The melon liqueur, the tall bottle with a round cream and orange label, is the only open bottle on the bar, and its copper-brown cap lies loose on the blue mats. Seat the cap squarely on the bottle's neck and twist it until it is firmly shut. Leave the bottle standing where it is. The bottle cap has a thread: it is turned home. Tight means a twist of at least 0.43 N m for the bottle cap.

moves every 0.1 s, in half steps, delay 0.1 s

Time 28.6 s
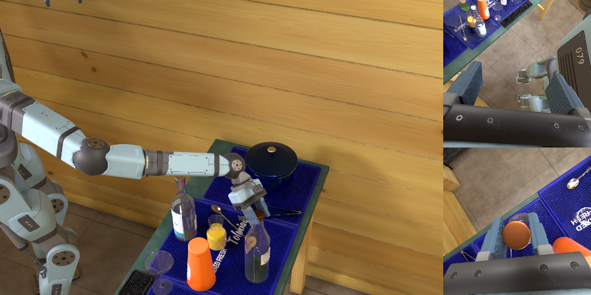C541 R522803508544576451425500433033e410738508 L365697659516563424403498477094e291637761

R500504500
hold
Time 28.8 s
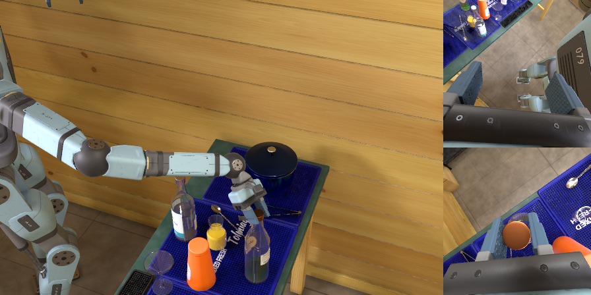C541 R523803508543576451425500434039e410737507 L366697659516563424403498477094e291637761

hold
R496494501502500499503
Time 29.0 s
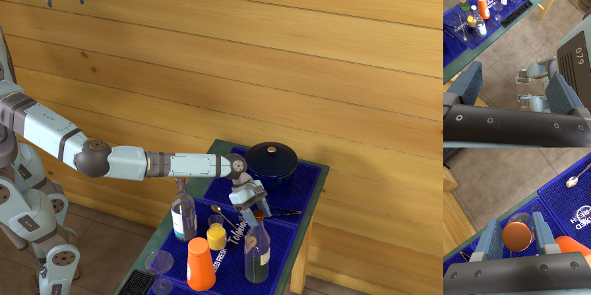C541 R523804508542577451425500434044e410737508 L366697659516563424403498477094e291637761

R497490503
R495484504500500500509
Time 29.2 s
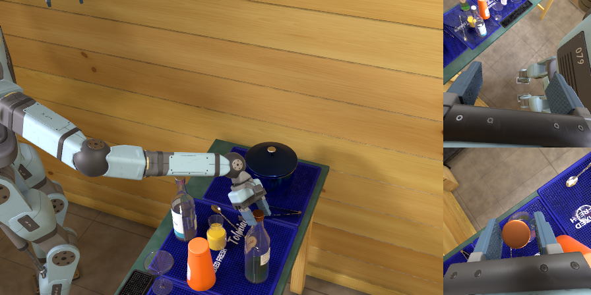C541 R522803508543577452425500434047e410737507 L365697659516563424403498477094e290637761

R491466510
R483448518500500500511
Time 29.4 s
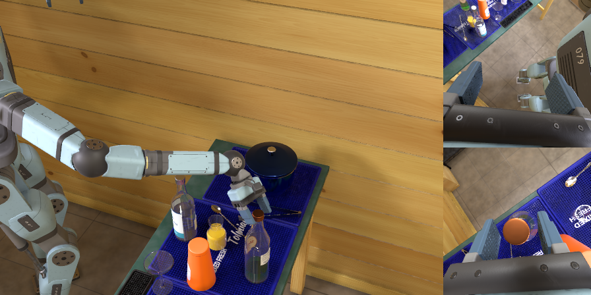C541 R522801509542577452425500434056e410736506 L366697659516563424403498477094e291637761

R466436522500498500500
R447436524500492500506
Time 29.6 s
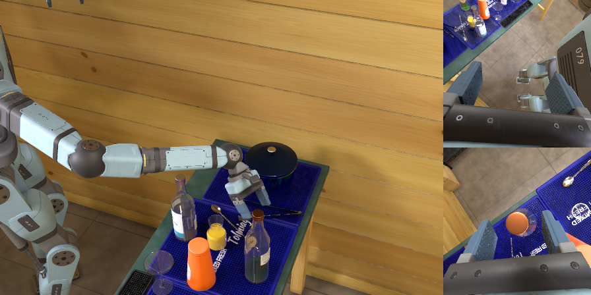C541 R518792512543577452425500433067e407732500 L366697659516563424403498477094e291637761

R424452520501484502500
R408468518501478502505
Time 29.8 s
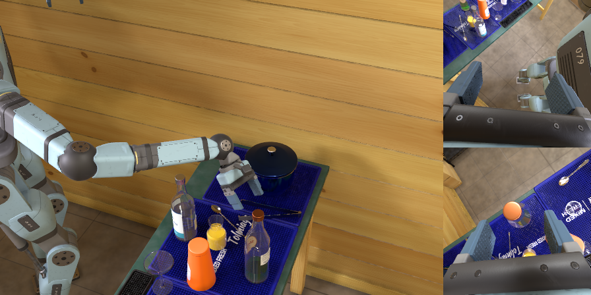C541 R510786514545577455429500429073e401729492 L366697659516563424403498477094e291637761

R405478517503478501500
R414480516503480501500
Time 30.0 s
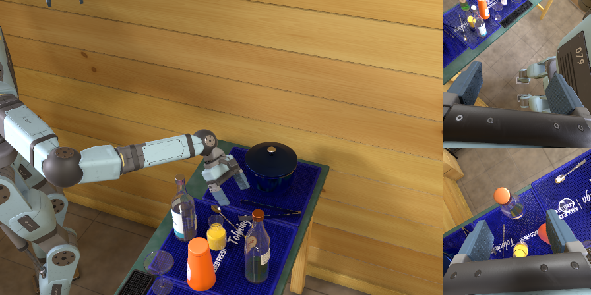C541 R502784516548577458434500425078e397727488 L366697659516563424403498477094e291637761

R436486513501486502500
R462494507501490502500
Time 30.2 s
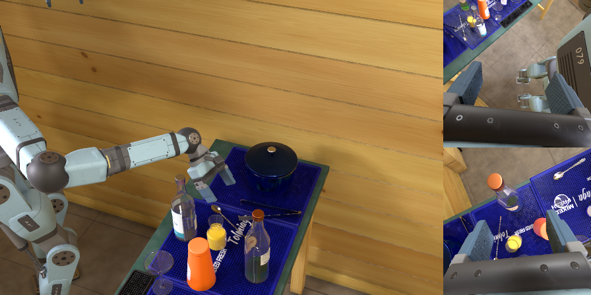C541 R493782517551577462440501420078e390724481 L365697659516563424403498477094e291637761

R484500504
hold
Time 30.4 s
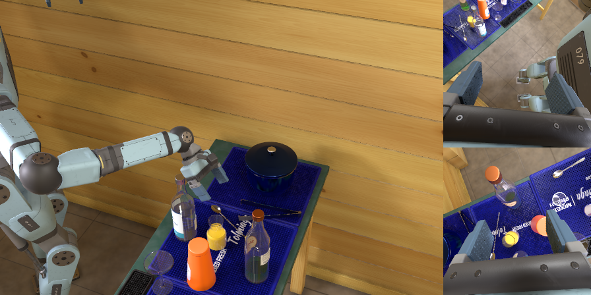C541 R489781518552577463442501419078e387723478 L365697659516563424403498477094e291637761

R500502500
hold
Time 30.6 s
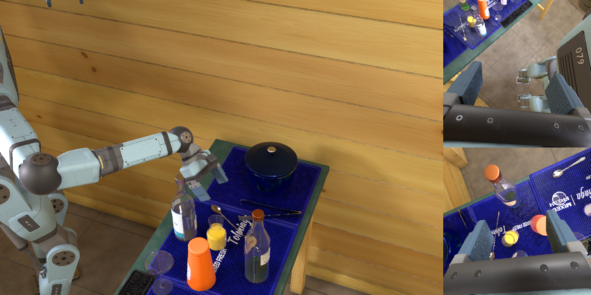C541 R489781518552577464442500419078e386723477 L366697659516563424403498477094e291637761

hold
hold
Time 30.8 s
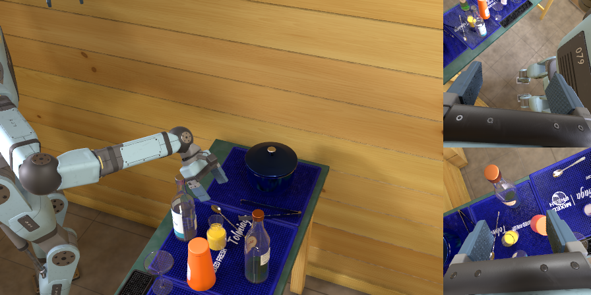C541 R489781518552577464442500419078e386723477 L366697659516563424403498477094e291637761

hold
hold
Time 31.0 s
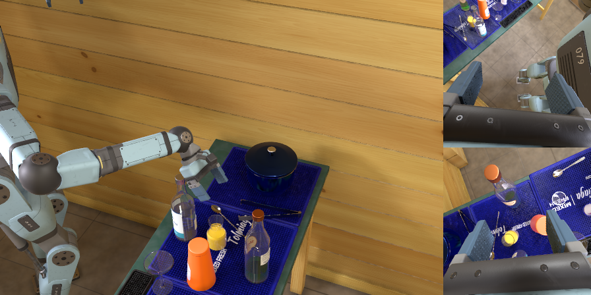C541 R489781518552577464442500419078e386723477 L365697659516563424403498477094e291637761

hold
hold
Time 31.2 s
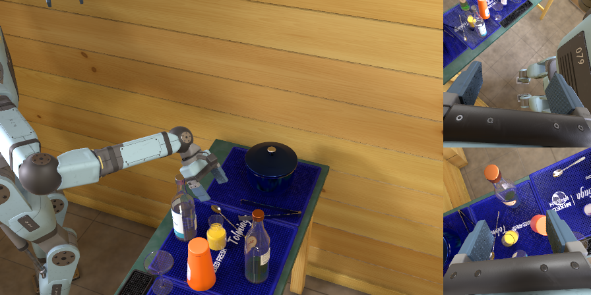C541 R489781518552578464442500419078e386723477 L366697659516563424403498477094e291637761

hold
hold
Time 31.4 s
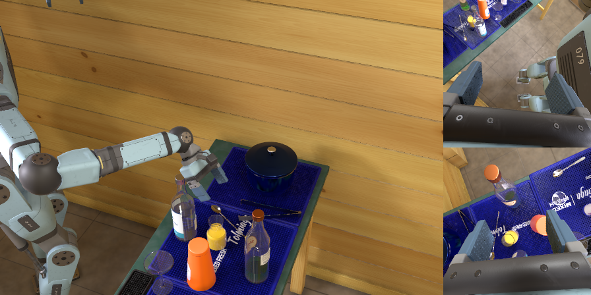C541 R489781518552578464442500419078e386723477 L366697659516563424403498477094e291637761

hold
hold
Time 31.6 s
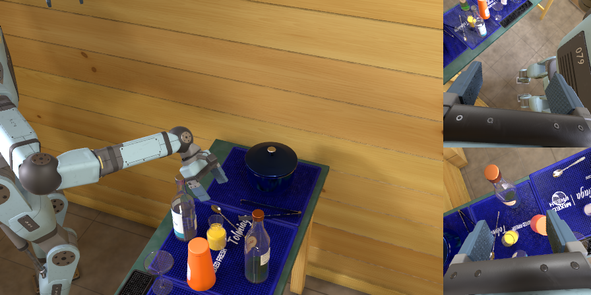C541 R489781518552578464442500419078e386723477 L365697659516563424403498477094e291637761

done
